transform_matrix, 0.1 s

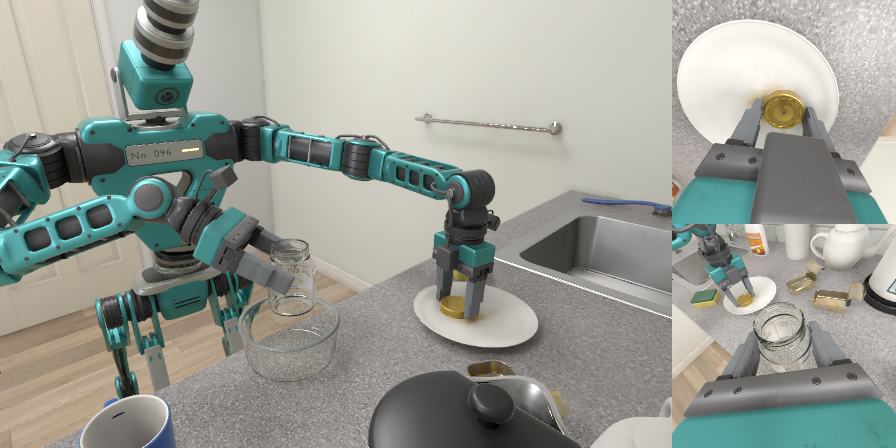R 549 46 149, 59 66 -47, 75 -66 0, 68. L 619 344 24, 0 0 -100, -100 9 0, 58. Camera 1008 -189 409, -77 53 -35, 57 82 -1
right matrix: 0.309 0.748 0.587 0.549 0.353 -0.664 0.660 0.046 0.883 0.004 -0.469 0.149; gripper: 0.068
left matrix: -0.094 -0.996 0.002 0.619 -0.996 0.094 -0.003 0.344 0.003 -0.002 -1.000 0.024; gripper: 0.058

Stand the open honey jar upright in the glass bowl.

right matrix: 0.314 0.747 0.586 0.549 0.350 -0.665 0.660 0.046 0.882 -0.002 -0.470 0.150; gripper: 0.058
left matrix: -0.094 -0.996 0.003 0.619 -0.996 0.094 -0.004 0.343 0.004 -0.003 -1.000 0.024; gripper: 0.048
